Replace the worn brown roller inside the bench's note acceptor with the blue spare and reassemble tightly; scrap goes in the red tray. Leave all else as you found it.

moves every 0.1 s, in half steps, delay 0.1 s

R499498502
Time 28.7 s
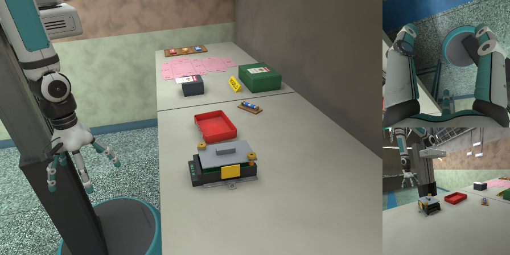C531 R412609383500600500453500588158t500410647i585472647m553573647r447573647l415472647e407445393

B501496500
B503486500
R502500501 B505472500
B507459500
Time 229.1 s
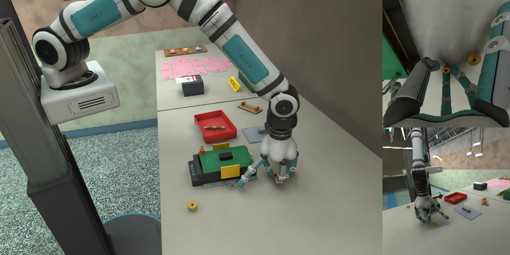C531 R550634391501600500561499421012t500487647i611464631m508511647r491512647l388463630e478500411

Rt500510494i493502505m495492495r505492495l506502505
R497488501i494502505l506502505
R497472501i495502504m495493495l506502505
R497458501i494502504l506502504
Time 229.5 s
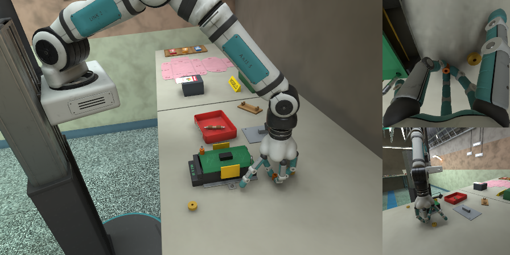C531 R550632391501600500561499421011t500488646i602467638m508511646r492512646l396466636e478498411

R497450501i497501502l506502504
R497444501l505502503
R498442499i498501501l506502504
R490442502
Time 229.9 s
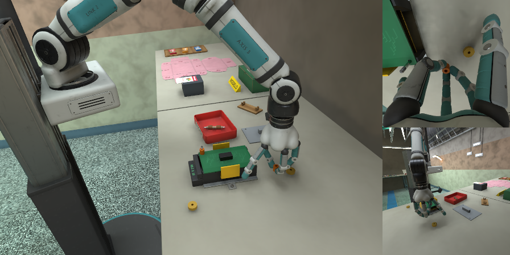C531 R550623391501600500561499421011t500488646i598468641m508511646r492512646l402468640e475493411

R479440505500504500500
R460442511500512500500i497501501r504491495
R434450517501520503500
R426468520501520503500i497501502m495493496
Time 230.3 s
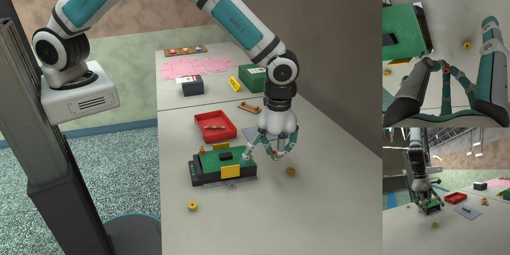C531 R545611392501600500558499419011t500488646i596469642m508511646r492512646l406469644e469482413

R437494517500518500500t500511493i496501502m494493495r505491494
R458514512500512500500t500512493i496501502m494492495r505490494
R481524506i498500501
R496520500i498501501
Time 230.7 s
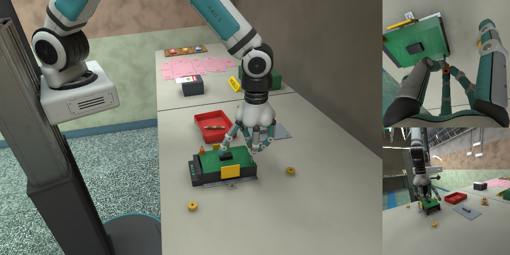C531 R533608396501600500547499412011t500488646i591470644m507511646r491512646l407469644e462474415

R498510499
hold
hold
hold
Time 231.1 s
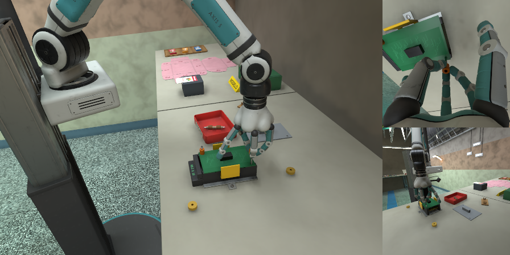C531 R532612396500600500547500412011t500488646i590471645m507511646r491512646l407469644e464475415

R497500501
R499504502
R499508502
R499508502
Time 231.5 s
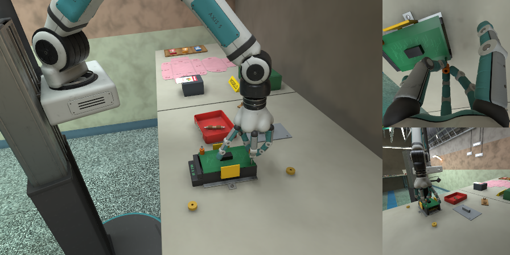C531 R532612396500600500547500412011t500488646i589471645m507511646r491512646l407469644e464476415

R497508501
R497508501
R497508501
R497508501
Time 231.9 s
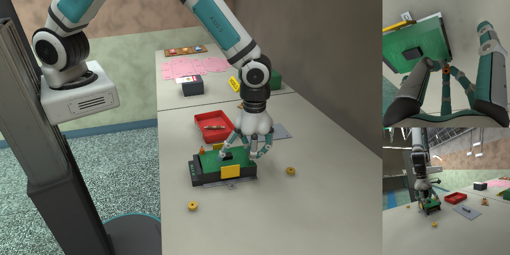C531 R532615396500600500547500412011t500488646i589471645m507511646r491512646l407469644e465477414

R497508501
R498508499
R498508499
R497508501
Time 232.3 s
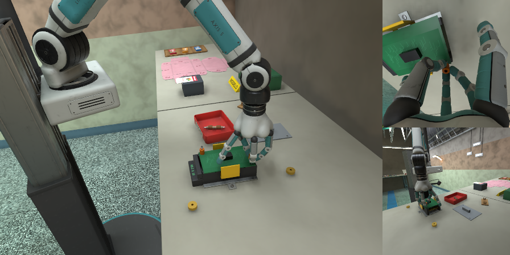C531 R532617396500600500547500412011t500488646i589471645m507511646r491512646l407469644e466478414

R497508501
R497508501
R498508499
R498508499
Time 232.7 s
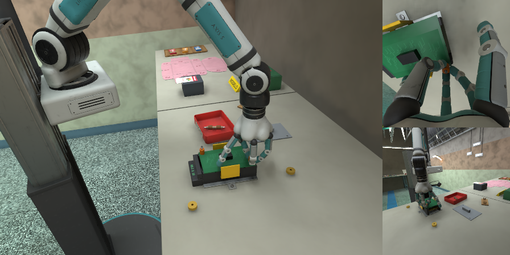C531 R532619396500600500547500412011t500488646i589471645m507511646r491512646l407469644e467480414

R497506501
R497502501
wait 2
Rt500509495m496495497r505492495
Rt500503499m499498499r502497499
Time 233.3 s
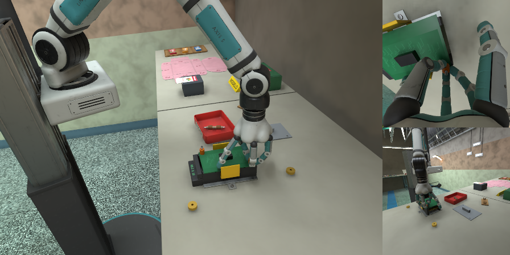C531 R532621396500600500547500412011t500488646i589471645m507511646r491512646l407469644e468481414

Rt500499500m500501500r499500500
Rr499501500
Rt500499499m500501499
Rm501501499r499501499
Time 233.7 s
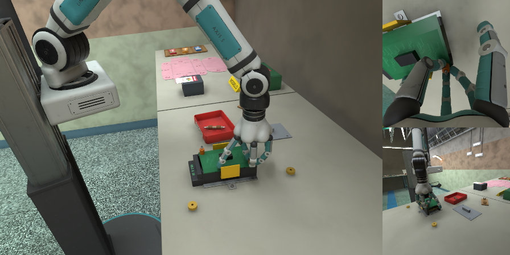C531 R532620396500600500547500412014t500486647i589471645m508512646r490513646l407469644e468481414

Rt500497500m502502500r498502500
Rt500492500i508497496m504505500r496506500l494498496
Ri513496492m504505501l489497493
Ri516494489r498503500l489497493
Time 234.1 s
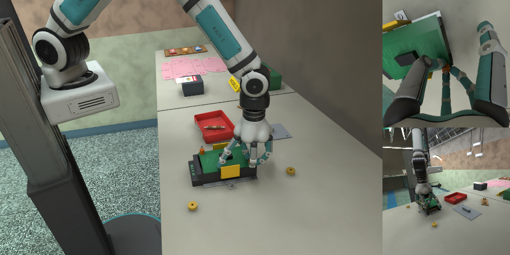C531 R532620396500600500547500412019t500483646i590471645m510514646r489515646l406469643e468481414

R497496501i515495489l490497492
R497482501i511496491m501501500l494498495
R499462502i508498494
R499444502i504499496l495498496
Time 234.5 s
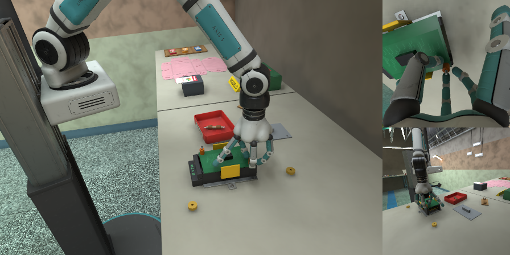C531 R532619396500600500547500412029t500477646i608465633m512518647r487518646l395466636e467480414

R501434507500496500500
R507446522500476500500
R514466539500452500500i502499498l496499497
R519488553499428502500i502499498l496499496
